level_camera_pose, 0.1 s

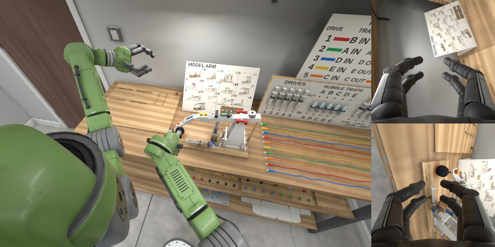R -46 631 444, 14 75 65, 15 -67 73, 29, tips 18 -22 146, 18 22 147, -18 22 147, -18 -22 146. L -160 359 669, 72 38 58, -28 92 -26, 41, tips 18 29 146, 18 -28 146, -18 -29 146, -18 29 147. Base. Head 29 49. Camera 759, 0 75 66, 100 0 0
R488658361514575565515433573029t500500500i500500500m500500500r500500500 L460590417572538558472592474041t500500500i500500500m500500500r500500500 B500500500 E500500

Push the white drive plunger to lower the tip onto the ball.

R487656359514575565515434573029i500501500 Lm500501500 E501500
